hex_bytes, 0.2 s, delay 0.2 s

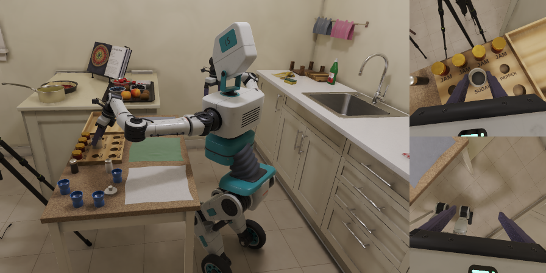R 80 604 1772, 0 100 0, 63 0 77, 128. L -530 682 1306, -45 89 4, 8 0 100, 51. Base. Camera 744, 2 44 90, 100 -4 0

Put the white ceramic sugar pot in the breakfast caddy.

8008008008008008000007DC7FF832800800800A16800800800
